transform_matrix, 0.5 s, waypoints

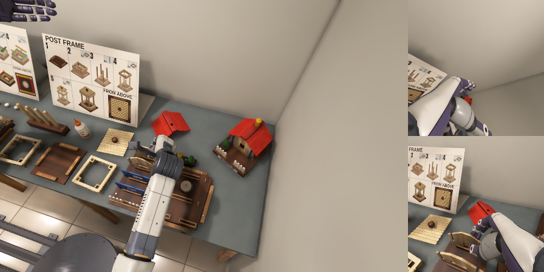R 571 -178 79, -14 53 -84, 97 25 0, 12, tips 15 33 124, 23 61 125, 6 61 125, -10 41 66, -21 39 60. L 547 37 542, 18 -98 1, -93 -17 33, 96, tips 15 12 123, 21 -106 124, 4 -106 125, -13 -107 122, -28 -104 102. Base. Camera 328 -521 766, 49 26 -83, 51 -86 3
right matrix: -0.204 0.969 -0.136 0.571 0.811 0.245 0.530 -0.178 0.548 -0.002 -0.837 0.079; gripper: 0.012; thumb: 0.015 0.033 0.124; index: 0.023 0.061 0.125; middle: 0.006 0.061 0.125; ring: -0.010 0.041 0.066; little: -0.021 0.039 0.060
left matrix: 0.324 -0.928 0.183 0.547 0.074 -0.168 -0.983 0.037 0.943 0.332 0.014 0.542; gripper: 0.096; thumb: 0.015 0.012 0.123; index: 0.021 -0.106 0.124; middle: 0.004 -0.106 0.125; ring: -0.013 -0.107 0.122; little: -0.028 -0.104 0.102
base: 0.000 0.000 0.000

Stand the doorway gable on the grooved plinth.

right matrix: -0.203 0.970 -0.135 0.571 0.812 0.244 0.530 -0.178 0.547 -0.002 -0.837 0.073; gripper: 0.001; thumb: 0.015 0.039 0.124; index: 0.023 0.055 0.125; middle: 0.006 0.053 0.125
left matrix: 0.324 -0.928 0.183 0.547 0.075 -0.168 -0.983 0.037 0.943 0.332 0.015 0.542
